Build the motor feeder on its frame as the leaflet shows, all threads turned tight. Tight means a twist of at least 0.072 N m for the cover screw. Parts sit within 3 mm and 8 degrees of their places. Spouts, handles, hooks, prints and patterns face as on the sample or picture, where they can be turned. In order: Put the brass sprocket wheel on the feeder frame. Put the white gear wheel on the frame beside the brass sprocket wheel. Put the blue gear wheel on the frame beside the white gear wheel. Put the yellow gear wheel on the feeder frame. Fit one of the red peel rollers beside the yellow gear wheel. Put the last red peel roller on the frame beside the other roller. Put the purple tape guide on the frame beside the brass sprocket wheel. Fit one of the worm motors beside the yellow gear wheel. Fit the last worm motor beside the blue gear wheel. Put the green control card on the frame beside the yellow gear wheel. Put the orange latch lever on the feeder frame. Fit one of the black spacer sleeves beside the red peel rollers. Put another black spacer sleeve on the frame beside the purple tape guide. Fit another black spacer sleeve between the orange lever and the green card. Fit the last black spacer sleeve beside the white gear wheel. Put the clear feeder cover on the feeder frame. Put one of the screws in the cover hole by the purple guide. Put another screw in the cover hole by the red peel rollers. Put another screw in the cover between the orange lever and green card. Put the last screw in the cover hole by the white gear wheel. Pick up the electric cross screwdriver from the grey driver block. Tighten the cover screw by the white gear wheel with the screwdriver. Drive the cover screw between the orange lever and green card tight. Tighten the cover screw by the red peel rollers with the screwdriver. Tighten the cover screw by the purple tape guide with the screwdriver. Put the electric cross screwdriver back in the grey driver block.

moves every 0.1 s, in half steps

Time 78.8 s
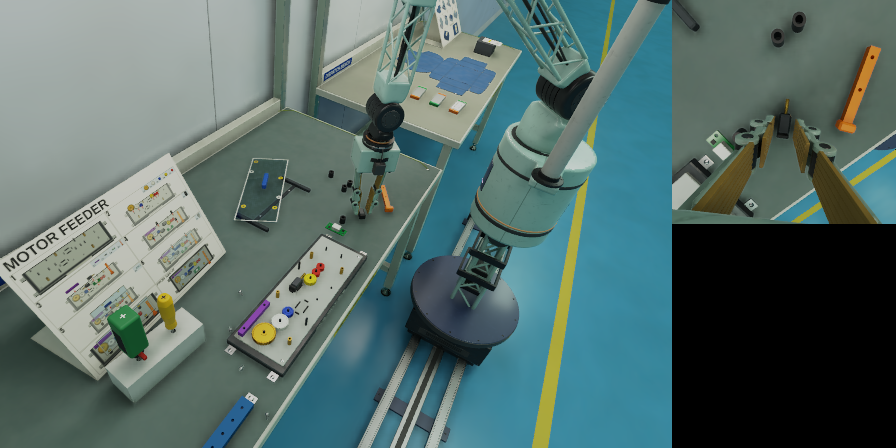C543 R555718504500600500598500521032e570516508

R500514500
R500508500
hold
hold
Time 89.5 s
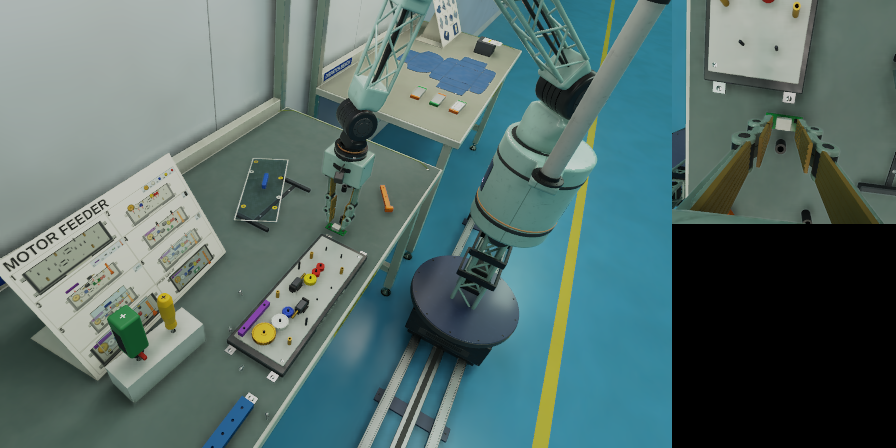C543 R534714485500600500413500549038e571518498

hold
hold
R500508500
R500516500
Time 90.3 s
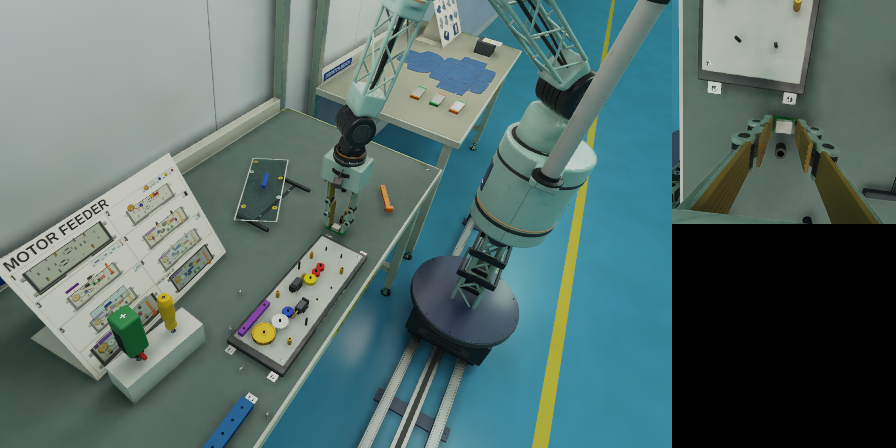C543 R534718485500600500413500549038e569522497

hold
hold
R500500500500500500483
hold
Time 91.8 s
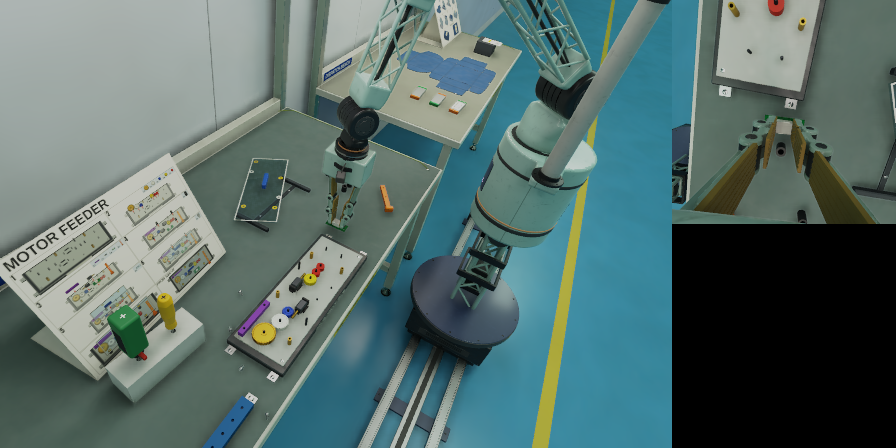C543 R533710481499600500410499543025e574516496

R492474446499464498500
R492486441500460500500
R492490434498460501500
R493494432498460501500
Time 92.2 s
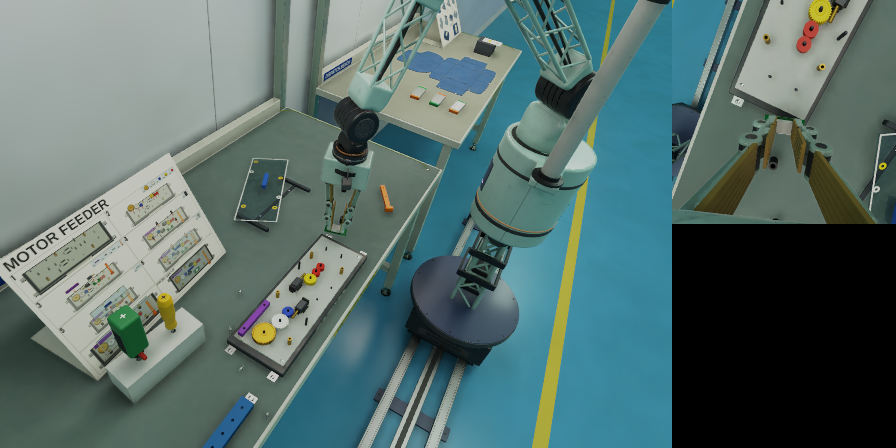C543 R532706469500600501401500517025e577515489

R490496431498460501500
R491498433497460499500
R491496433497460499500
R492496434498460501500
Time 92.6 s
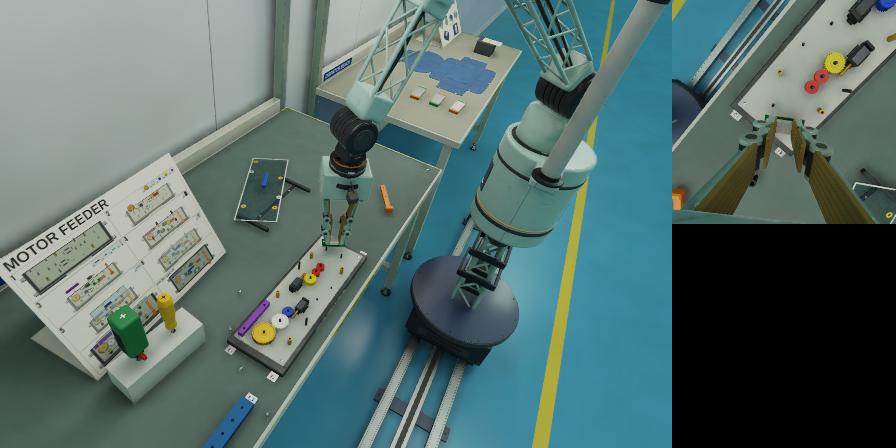C543 R530705455500600501401500488025e579517480

R492496434498460501500
R491498433498462501500
R491498433497462499500
R492498430498460501500
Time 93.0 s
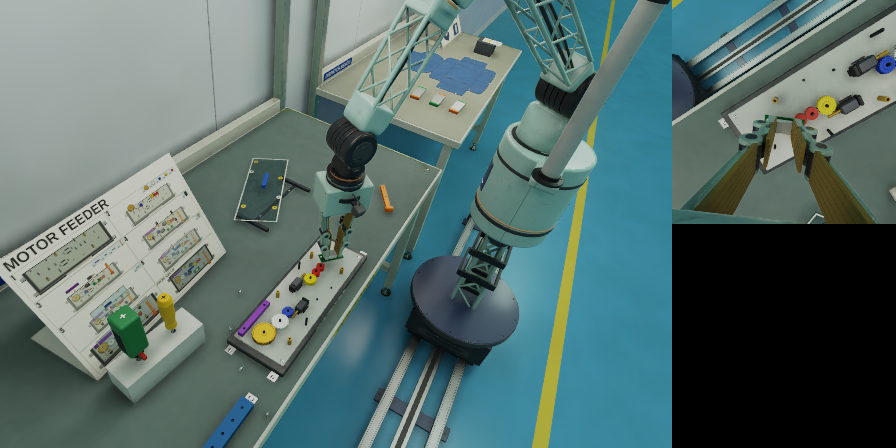C543 R528705441500600501408501461025e581520473

R491496428498460501500
R490498426498460501500
R491504428498460501500
R493512439496460500500
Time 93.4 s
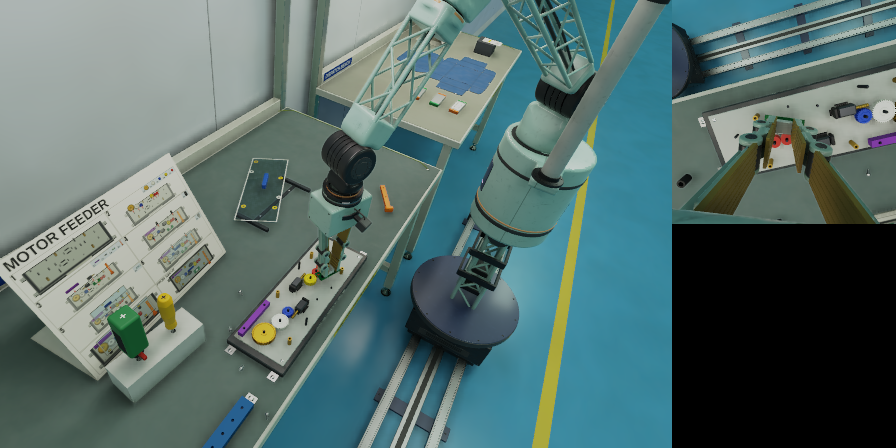C543 R526704426500600501423501436025e583525464

R493516448496462500500
R496520463497462502500
R499524475498464501500
R497520488498474501500
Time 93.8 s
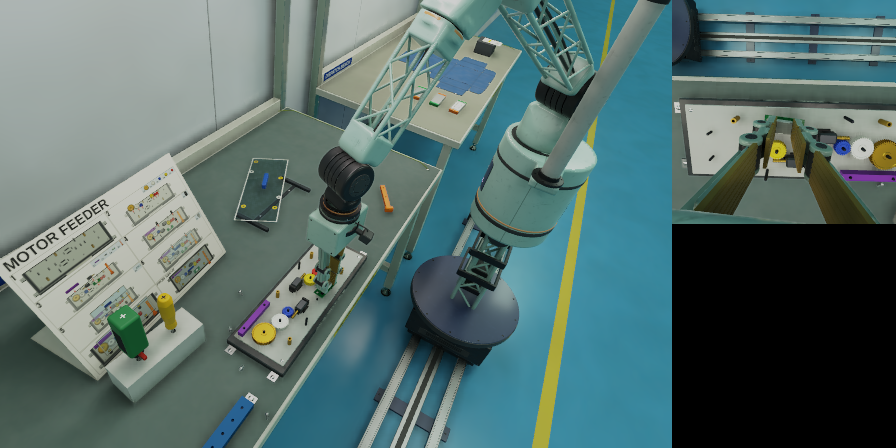C543 R525709418500600501444501417025e582530459

R500512496498484501500
R500506500498492501500
hold
R500502500
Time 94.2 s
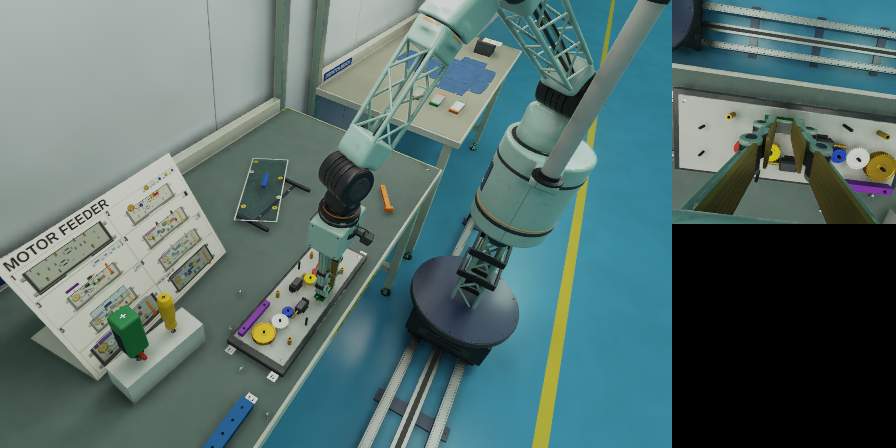C543 R525710417500600500451500413025e582531459

hold
hold
hold
R501504502
R501510502
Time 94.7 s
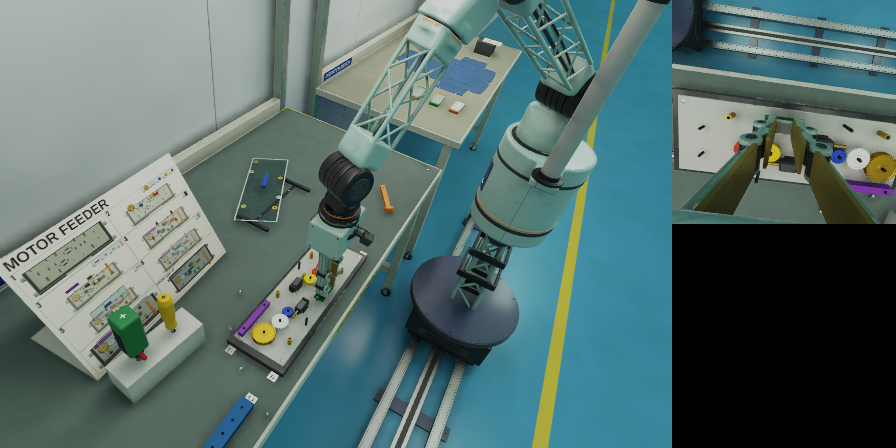C543 R525711417500600500450500413025e582531459

R501512502
R500510500
R500508500
R500506500500500500510
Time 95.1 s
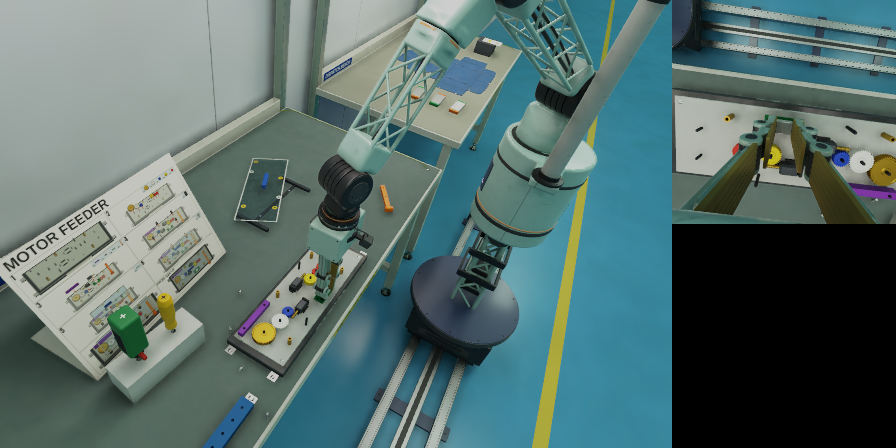C543 R525713417500600500450500413025e581533458

R500504500500500500507
hold
hold
hold
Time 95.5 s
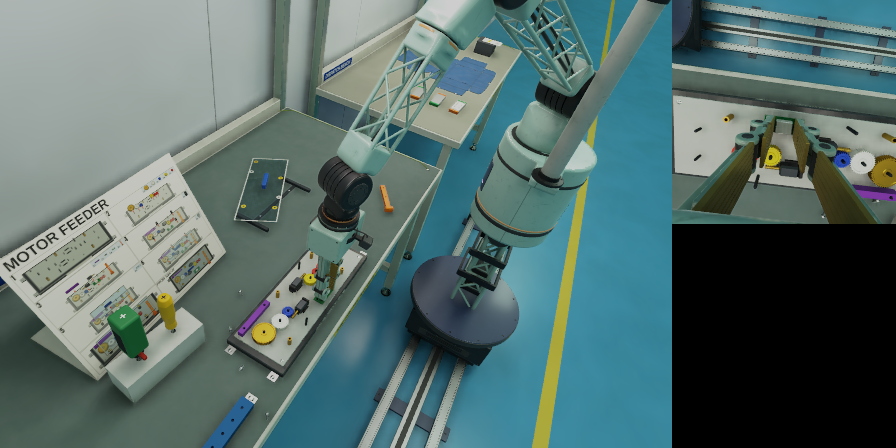C543 R525713417500600500450500413032e581533458

hold
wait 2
R501480502
R504462510500502500496
R518456541500510500500
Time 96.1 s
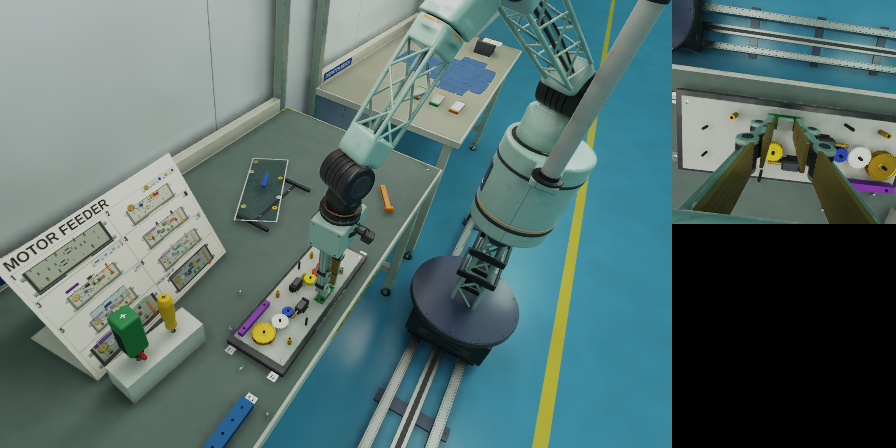C543 R525708419499600500449500414028e582530459

R536468574500518500500
R547484598499524498500
R551496605501528497500
R552506607502528496500
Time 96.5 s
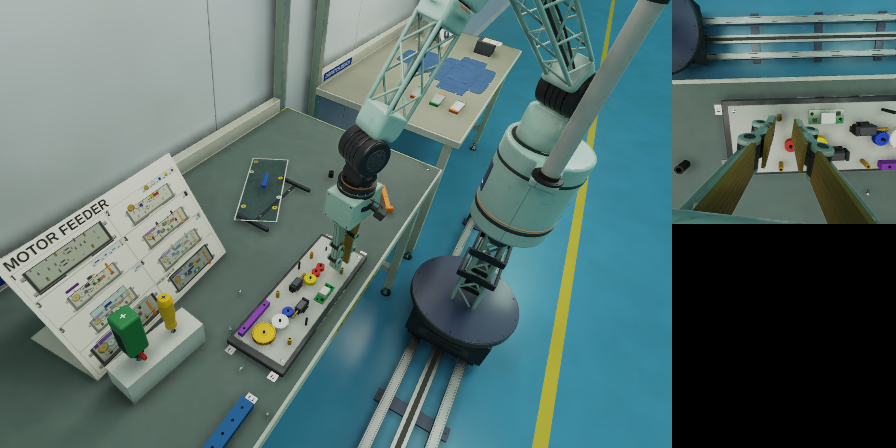C543 R535706438499600499435498424028e584519469

R553506608503528498500
R552504607503528498500
R550504608503528498500
R553506608502526496500
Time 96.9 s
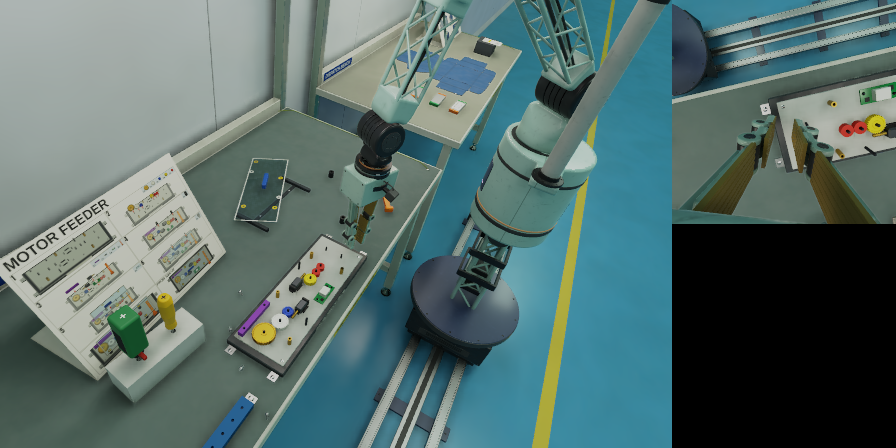C543 R546707460498600499421498438028e584512480

R553504608502526496500
R553506608502528496500
R552504607503528498500
R552504607503528498500
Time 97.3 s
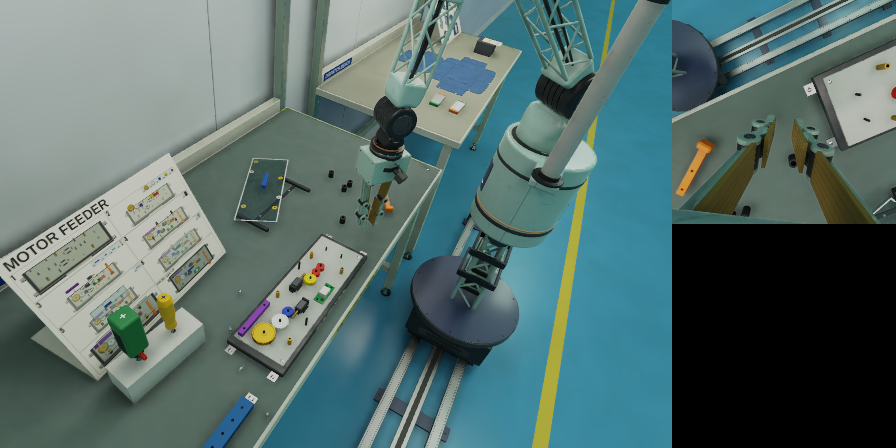C543 R557707482498600498411498455028e582508492

R551504605503528498500
R552506607502528496500
R552506607502528496500
R554506605502526496500
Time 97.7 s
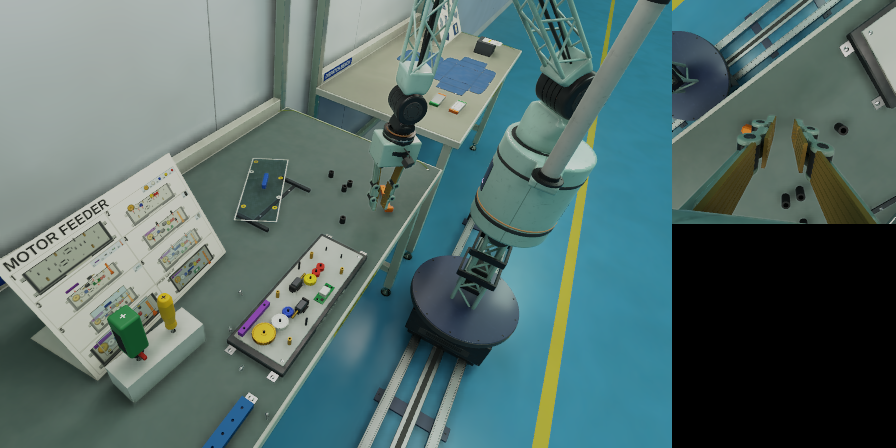C543 R568708504499600500403499474028e579506505

R553506604501526497500
R548510600501526497500
R542516590502524496500
R527522559503514498500
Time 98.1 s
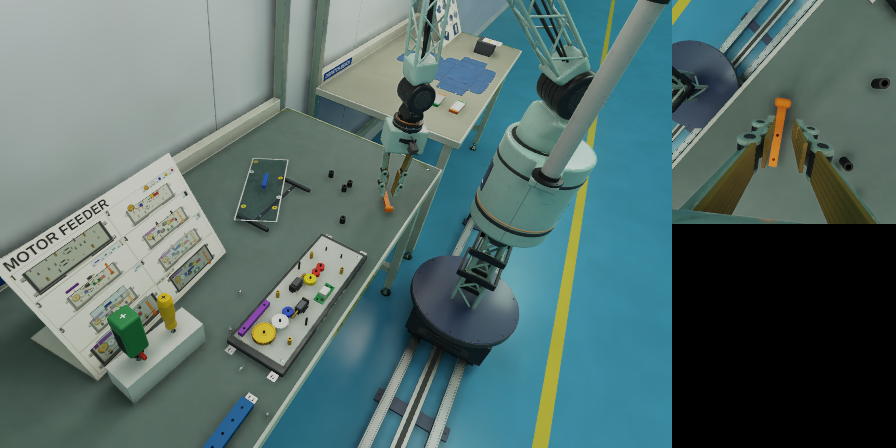C543 R577710523499600498400499491028e574507522

R512526528503506498500
R503518508
R499510503
hold
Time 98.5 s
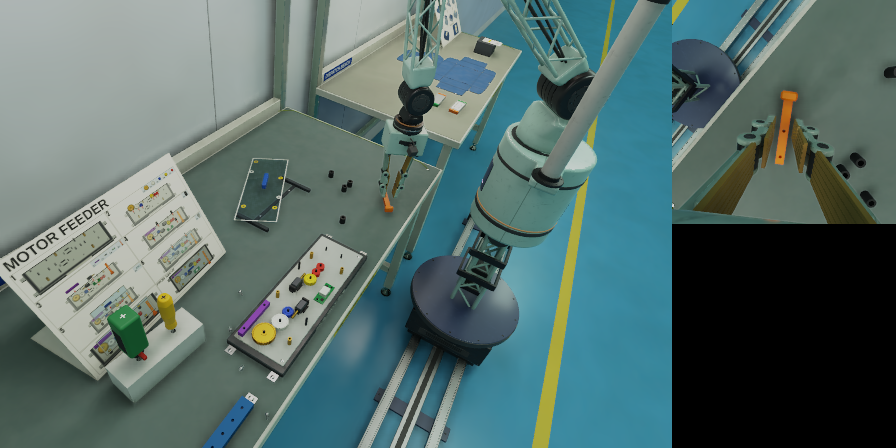C543 R578713525500600499400500492028e570511525

hold
hold
hold
R497512499
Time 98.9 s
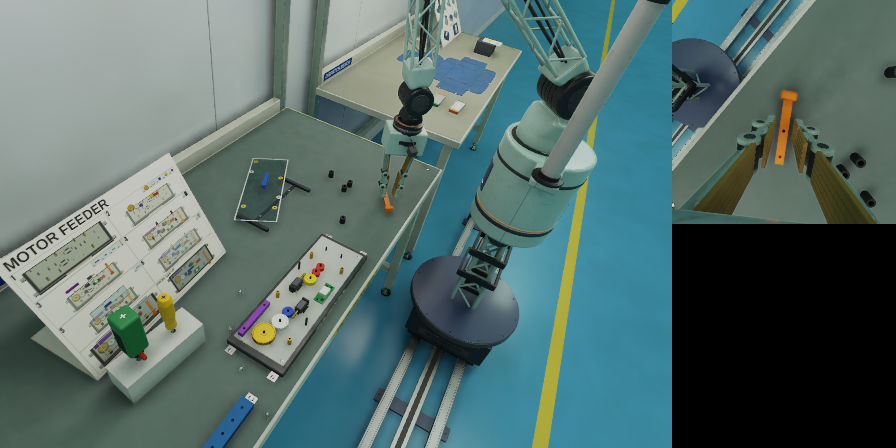C543 R578714525500600500400500492028e570511524

R497526499
R497532499
R498528501
R500518500
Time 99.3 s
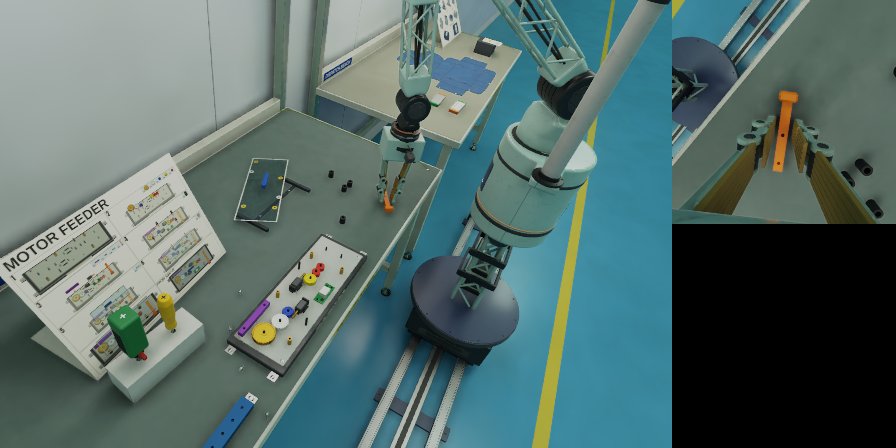C543 R578720525500600500400500492028e566517524

R500510500
hold
hold
hold
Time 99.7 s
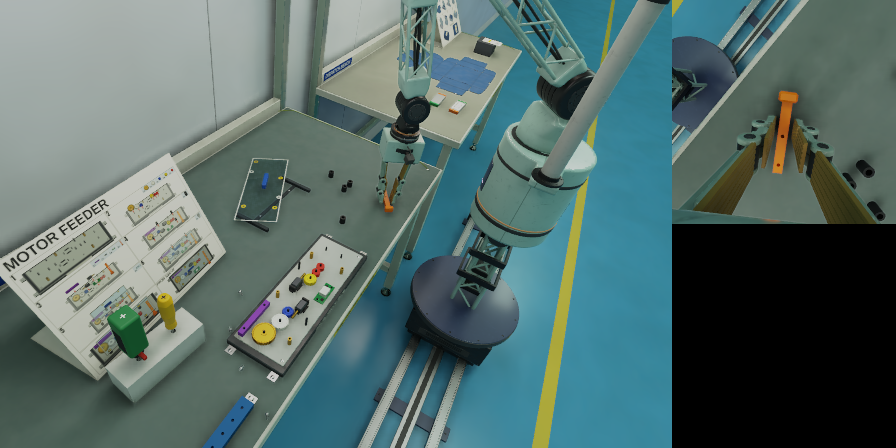C543 R578720525500600500400500492028e565518524

R500500500500500500483
hold
hold
hold
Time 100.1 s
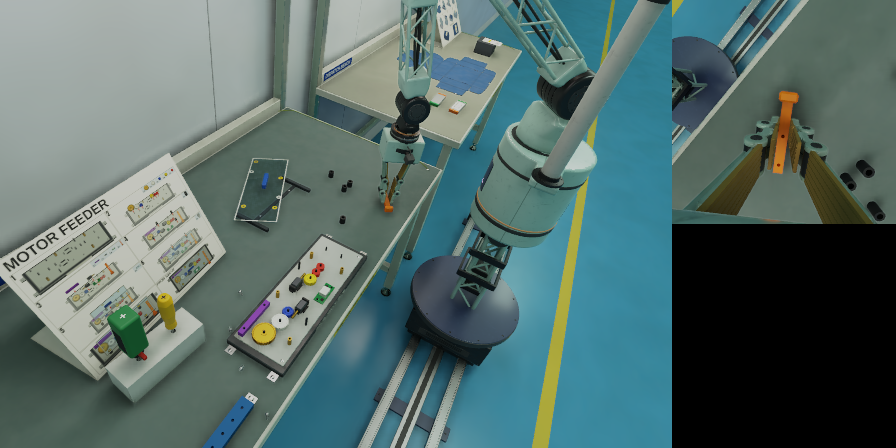C543 R578720525500600500400500492015e565518524

hold
hold
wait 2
R499482498
R496464490500498500500
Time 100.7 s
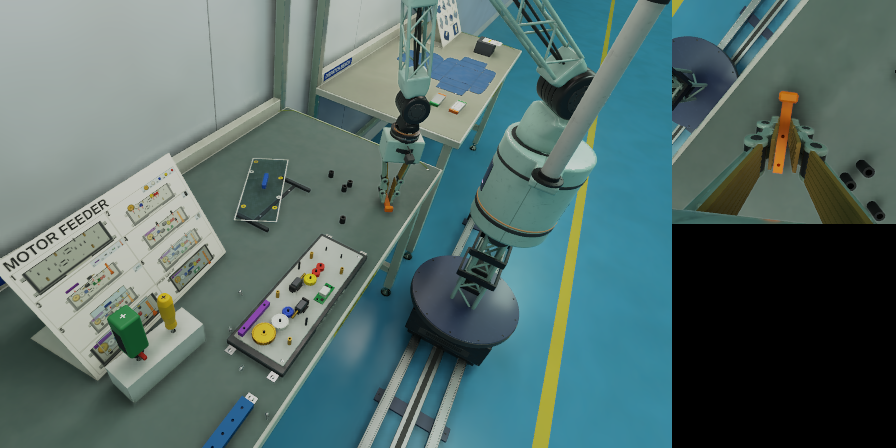C543 R577719525500600500400500492015e566517524

R488448472500490500500
R476446449502482499500
R464458426502474499500
R456476410500468500500
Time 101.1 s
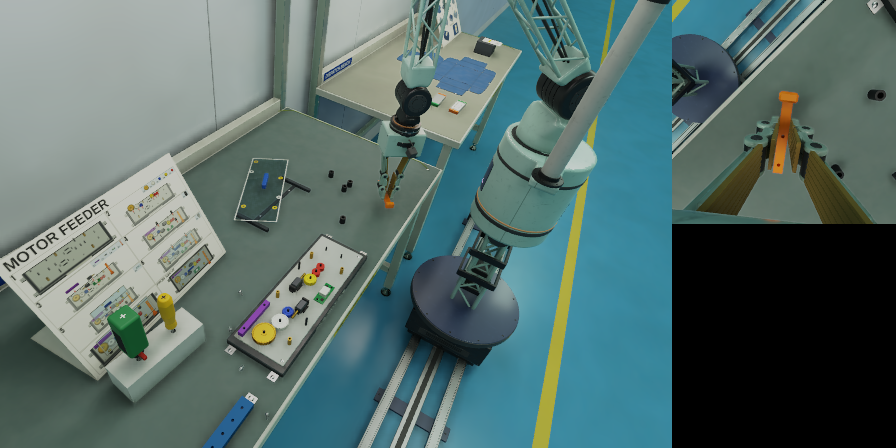C543 R573709516500600501402500480015e576507516

R450494404498464501500
R449498402498464501500
R448500401499464503500
R449502400499464503500
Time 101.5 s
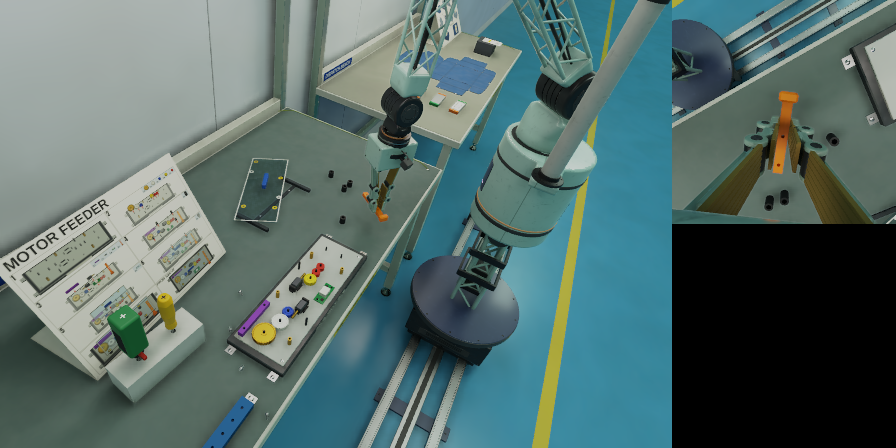C543 R563708496501600501410501456015e580507501

R450502397497464502500
R450502397497464502500
R450502397497464502500
R450500397497464502500
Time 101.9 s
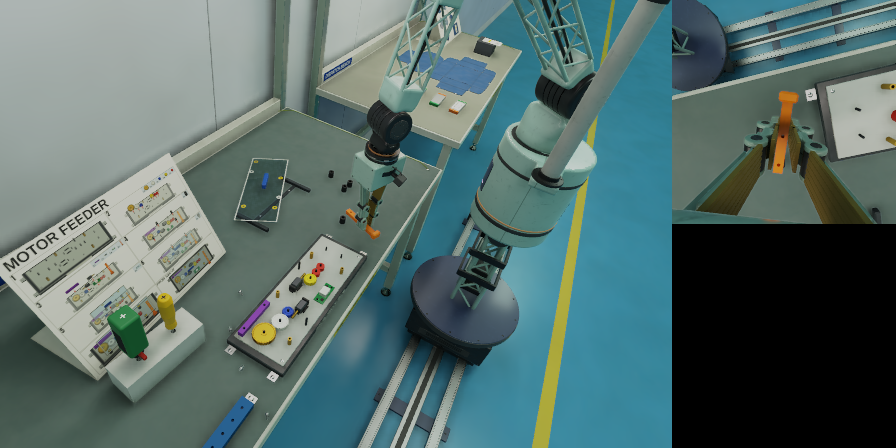C543 R552708475501600502424502435015e582510488

R451500399495468503500
R450502401495472503500
R456504410496474500500
R462506424496472500500
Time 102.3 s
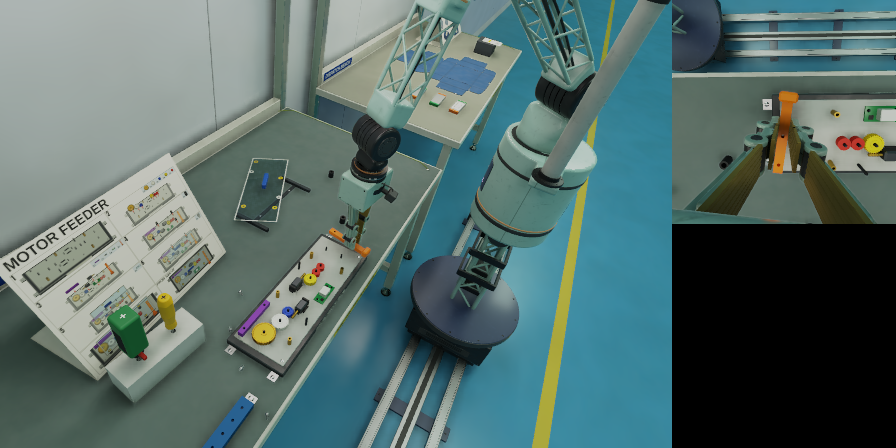C543 R542708455501600502440502420015e583516477

R476508454495478503500
R488504481495484503500
R496502498
hold
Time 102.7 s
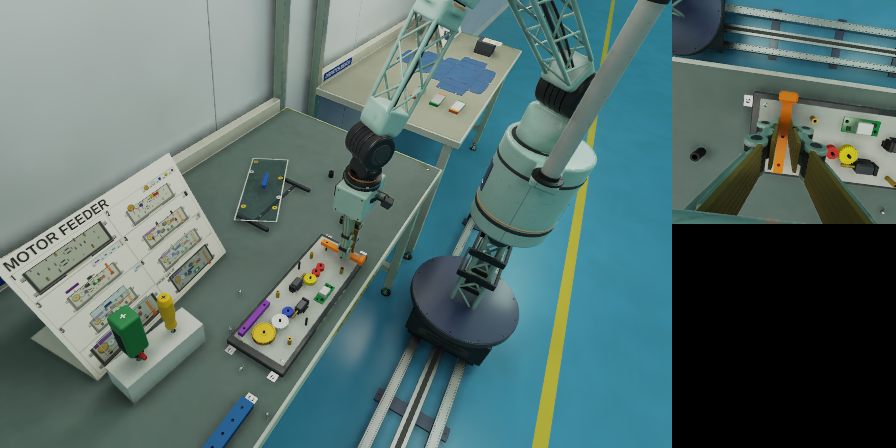C543 R539709448500600500451500413015e582518474

R500500500
R500500500
hold
hold
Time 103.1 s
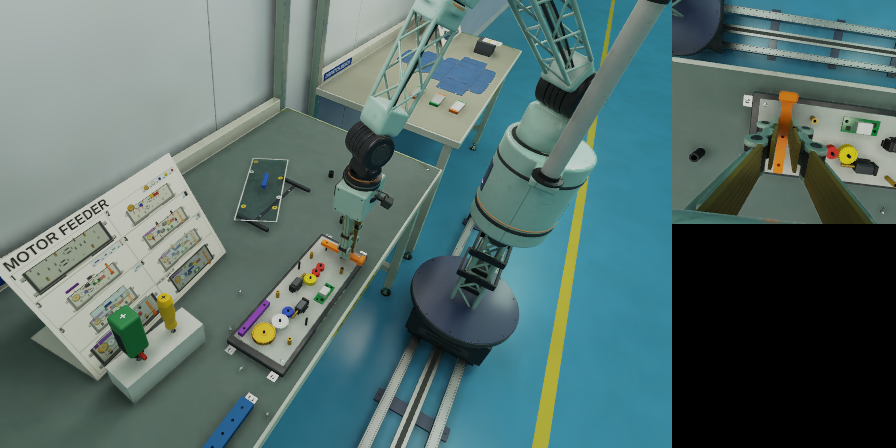C543 R539709448500600500450500413015e582518474

R501506502
R501512502
R501514502
R501510502
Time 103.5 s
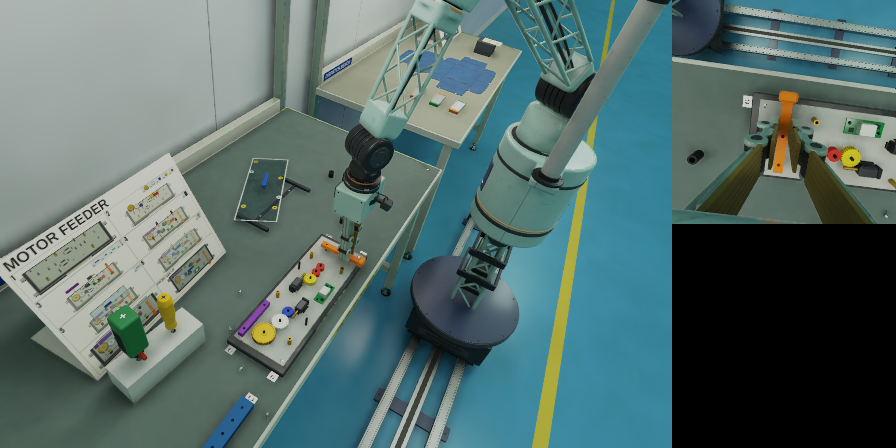C543 R539712449500600500450500413015e581519474

R500512500
R500518500
R500516500
R500510500501500502510
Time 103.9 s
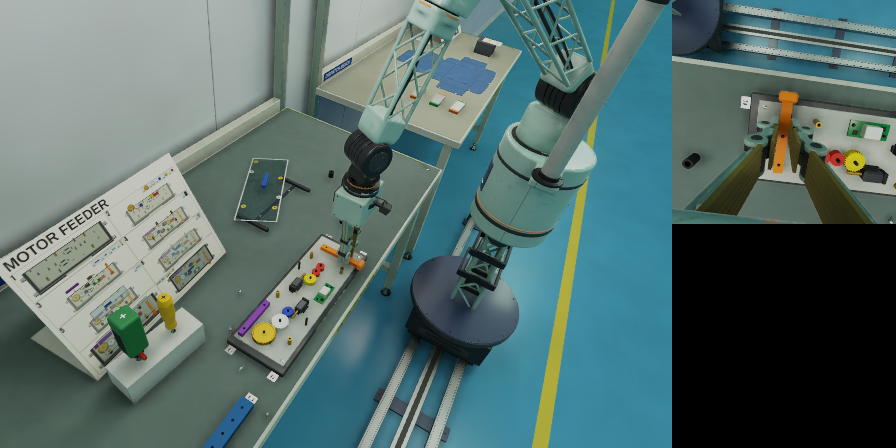C543 R539715449500600500450500413015e580522473

R500502500501500502507
R500502500500500500500
hold
hold
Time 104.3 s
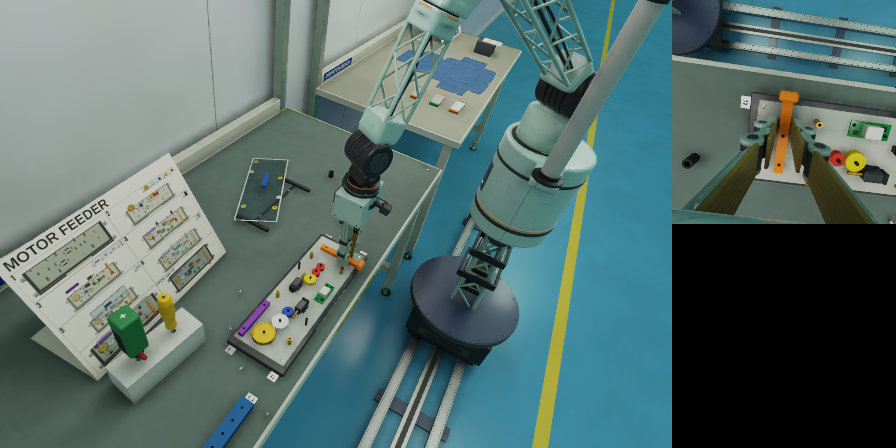C543 R539715449500600500451500413022e580522473

hold
R501482506500500500509
R503468520500504500500
R503464554500518500500
R504480589500530500500
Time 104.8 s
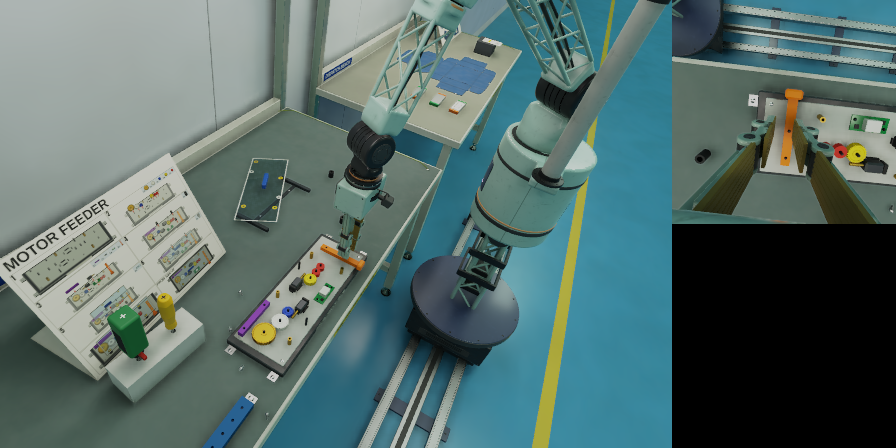C543 R540710453499600500446500416031e581517477

R506490612499536498500
R509492617500538500500
R507496618502538499500
R507496618503538498500
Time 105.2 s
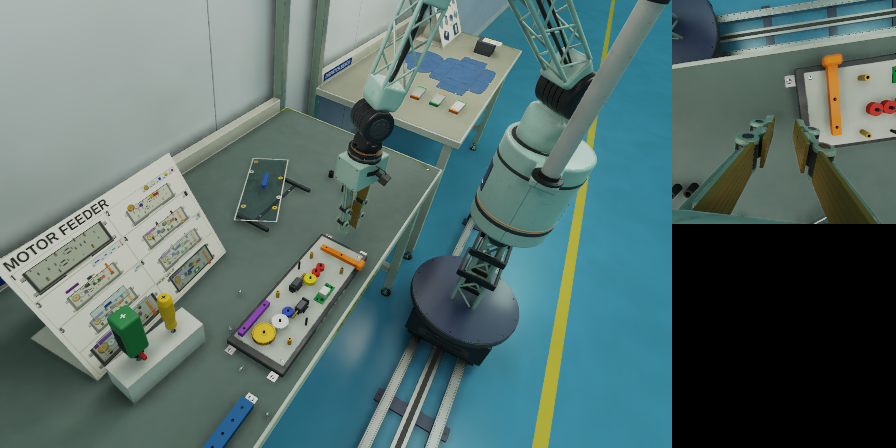C543 R541708474499600499428498430031e578512493

R507496618503538498500
R509496617503538498500
R508496615503538498500
R507496618503538498500
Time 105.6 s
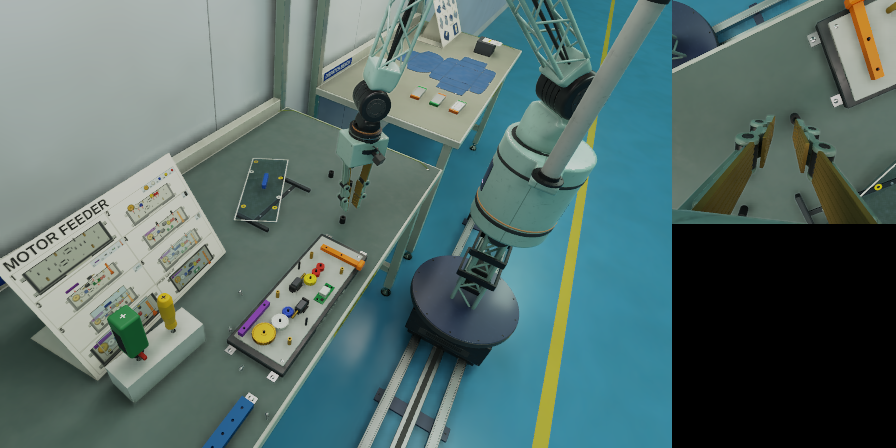C543 R543707501500600499411499455031e575509510

R507496618504536500500
R507496618503536501500
R509496617502538499500
R508498615503538498500
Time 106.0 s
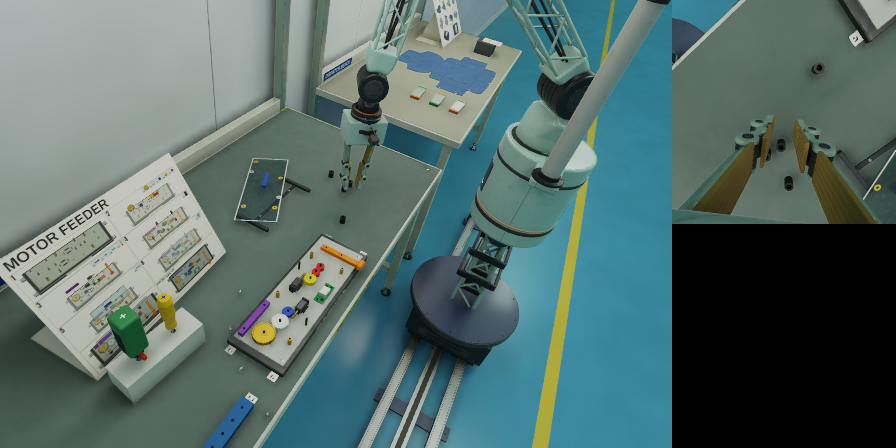C543 R545706525499600498402499481031e573507529

R506512600503532498500
R505526580504526500500
R502534548504516500500
R502530518
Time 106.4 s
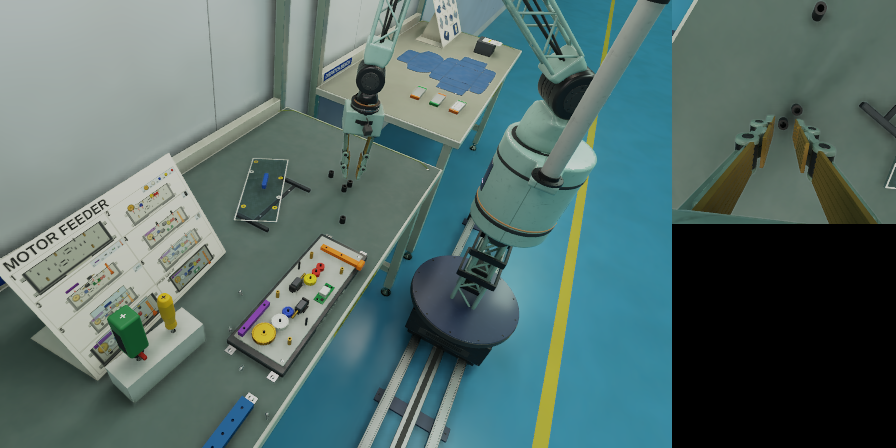C543 R546711542500600499400500500031e570510542

R499518503
R500508500
hold
hold
